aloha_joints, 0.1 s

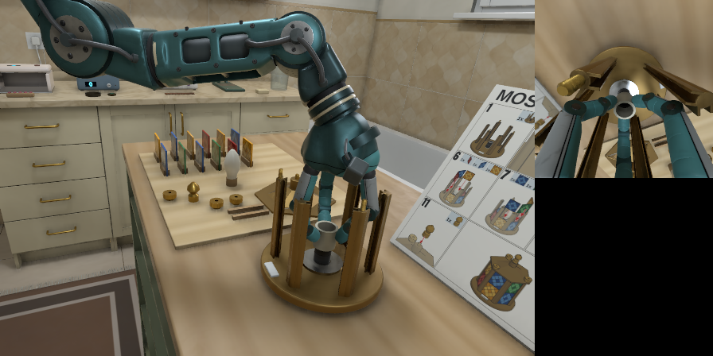R joints 52 24 76 -18 -64 -153, 367 -411 74, -1 0 -100, -24 97 0, 25, tips 0 -20 152, 19 11 152, -18 10 152. Torso joints 812. Base. Camera -7 -637 324, 68 63 -39, 70 -71 7
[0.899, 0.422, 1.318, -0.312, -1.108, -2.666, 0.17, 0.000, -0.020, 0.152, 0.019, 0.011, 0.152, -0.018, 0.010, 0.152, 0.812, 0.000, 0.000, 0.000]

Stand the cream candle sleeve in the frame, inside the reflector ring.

[0.899, 0.422, 1.316, -0.313, -1.104, -2.664, 0.07, 0.000, -0.004, 0.145, -0.001, 0.000, 0.141, 0.000, -0.001, 0.141, 0.812, 0.000, 0.000, 0.000]
